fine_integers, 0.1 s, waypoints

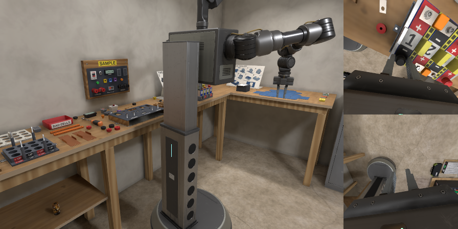R 501 -291 1032, 0 0 -100, 38 -92 0, 27. L 603 472 970, 0 0 -100, 91 41 0, 31. Base. Camera -880 -801 1321, 63 71 -30, 75 -66 0
50091,-29077,103216,-30807,-6103,8,2684,60287,47171,96987,-17084,-26309,0,3073,0,0,0

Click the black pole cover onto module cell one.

50089,-29083,103213,-30779,-6213,15,2684,60325,47081,99156,-17109,-26340,115,3073,-3,0,6
